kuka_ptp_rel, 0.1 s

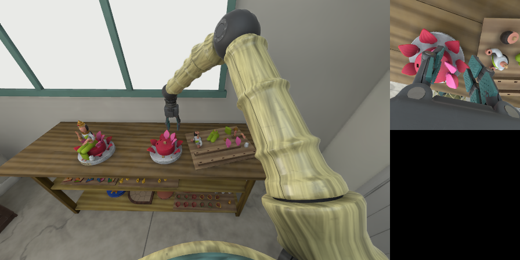R joints 126 6 18 80 -23 -52 41, 876 -134 160, -2 1 -100, -34 -94 0, 51. Torso joints 641. Base. Head -19 38. Camera 132 -28 702, 75 -26 -61, -32 -95 0

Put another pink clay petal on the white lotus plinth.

PTP_REL {A1 0.86, A2 2.35, A3 -0.44, A4 2.15, A5 -1.72, A6 0.78, A7 -1.78}
